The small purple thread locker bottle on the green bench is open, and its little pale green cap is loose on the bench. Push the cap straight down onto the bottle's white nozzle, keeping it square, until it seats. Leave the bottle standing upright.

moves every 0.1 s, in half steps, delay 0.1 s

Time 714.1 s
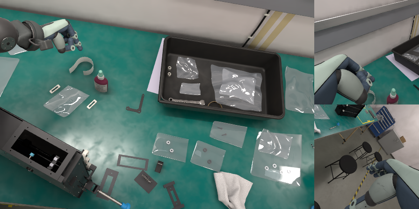C566 R517638188500600500600500491081t513490603i518589604m503590605r489590602e432587154 L470673357559579485477499403000t518463567i514460604m505464563r491466555e433595288

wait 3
Lt500500501i500498501
Lt499501511i498488503
Lt498512530i498471504
Lt496535536i498459501
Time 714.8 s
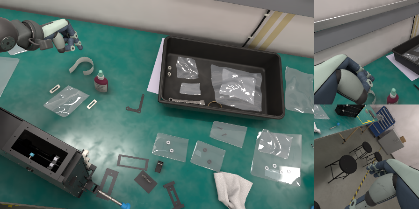C566 R517638188500600500600500491081t513490603i518589604m503590605r489590602e432587154 L470673357559579485477499403000t517463573i514454606m505464563r491466555e433595288

Lt496545526i500462497
Lt497536510
Lt499520499
Lt499508498
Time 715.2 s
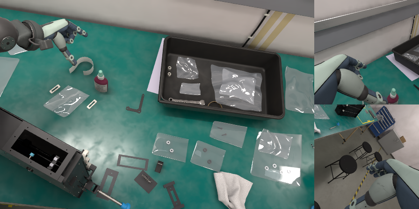C566 R517638188500600500600500491081t513490603i518589604m503590605r489590602e432587154 L470673357559579485477499403054t513505605i513414605m505464563r491466555e433595288

Lt500504499
hold
Li500499500
hold
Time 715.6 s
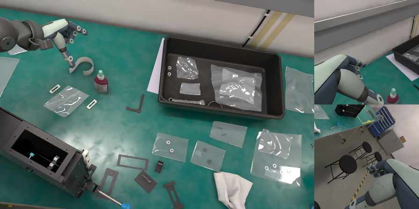C566 R517638188500600500600500491081t513490603i518589604m503590605r489590602e432587154 L470673357559579485477499403060t513510603i513412604m505464563r491466555e433595288

hold
hold
hold
hold
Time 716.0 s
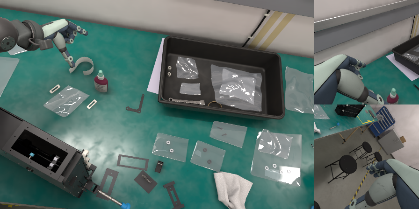C566 R517638188500600500600500491081t513490603i518589604m503590605r489590602e432587154 L470673357559579485477499403060t513510603i513412604m505464563r491466555e433595288

hold
hold
hold
hold
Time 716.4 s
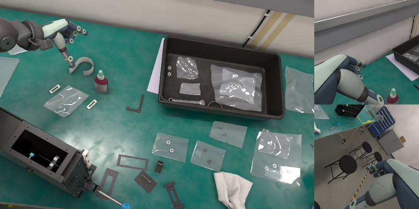C566 R517638188500600500600500491081t513490603i518589604m503590605r489590602e432587154 L470673357559579485477499403060t513510603i513412604m505464563r491466555e433595288

done
